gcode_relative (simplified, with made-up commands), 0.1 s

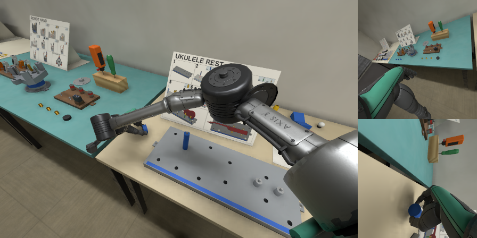R 578 -47 23, 7 -66 -75, 99 11 -1, 21, tips 15 21 124, 15 68 126, 7 44 69, -9 40 61, -21 40 55. L 448 419 325, 0 -1 -100, -100 0 0, 96, tips 15 12 123, 21 -106 124, 4 -106 125, -13 -107 122, -28 -104 102. Base. Head -20 36. Camera 139 -30 474, 68 -28 -68, -34 -94 4

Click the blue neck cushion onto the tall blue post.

T1 G91 G1 X-1.0 Y-1.0 Z9.5 A0.9 B0.2 C0.0 S5.5
T1 M100 (ring) -0.4 0.5 -1.0
T1 M100 (little) -0.2 0.0 -1.2
